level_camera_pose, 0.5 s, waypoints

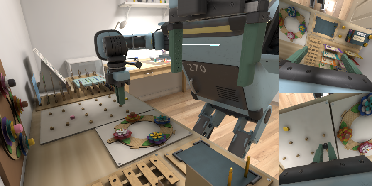R -90 240 616, 0 100 1, 49 0 -87, 16. L 98 58 258, 0 100 0, 55 0 -84, 110. Base. Camera 298, -2 33 94, 100 7 0
R478560404500600501549500413016 L524515314500600500555500416110 B500500500

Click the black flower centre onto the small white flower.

R481560373500600500549500413000
